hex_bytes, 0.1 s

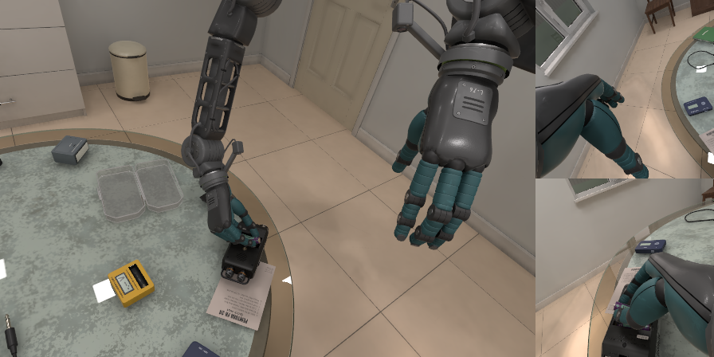R 58 566 427, 76 63 -19, -25 0 -97, 2, tips 16 34 124, 16 59 125, 7 45 63, -10 43 56. L 203 241 267, -1 100 1, 23 0 97, 96, tips 15 12 123, 21 -106 124, 4 -106 125, -13 -107 122. Camera 620, 11 67 74, 99 -16 0

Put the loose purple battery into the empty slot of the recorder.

7F27FF802800800800FE8800800800800800800800800800800800800800800800800800800000800800800800800800800800800800800800
